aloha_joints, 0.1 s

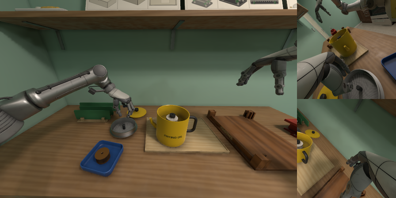R joints 0 96 54 112 101 -104 28, 409 -537 292, 0 0 -100, 100 0 0, 104, tips 9 -10 133, 25 112 135, 7 113 135, -11 113 131. L joints 90 41 -58 86 120 -78 -41, 629 -5 106, 1 -1 -100, 30 96 0, 28, tips 15 -29 134, 26 -73 135, 7 -73 135, -11 -43 71. Torso joints 557. Base. Head -14 24. Camera 144 -24 410, 89 -22 -41, -24 -97 0
[1.568, 0.712, -1.007, 1.503, 2.091, -1.362, -0.718, 0.27, 0.015, -0.029, 0.134, 0.026, -0.073, 0.135, 0.007, -0.073, 0.135, -0.011, -0.043, 0.071, 0.007, 1.680, 0.949, 1.956, 1.771, -1.819, 0.491, 1.00, 0.009, -0.010, 0.133, 0.025, 0.112, 0.135, 0.007, 0.113, 0.135, -0.011, 0.113, 0.131, 0.557, 0.000, 0.000, 0.000, -0.243, 0.419]

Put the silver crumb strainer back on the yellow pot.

[1.520, 0.729, -1.031, 1.535, 2.052, -1.317, -0.713, 0.27, 0.015, -0.028, 0.134, 0.026, -0.073, 0.135, 0.007, -0.073, 0.135, -0.011, -0.043, 0.072, 0.006, 1.676, 0.950, 1.959, 1.769, -1.820, 0.491, 1.00, 0.009, -0.010, 0.133, 0.025, 0.112, 0.135, 0.007, 0.113, 0.135, -0.011, 0.113, 0.131, 0.558, 0.000, 0.000, 0.000, -0.246, 0.421]
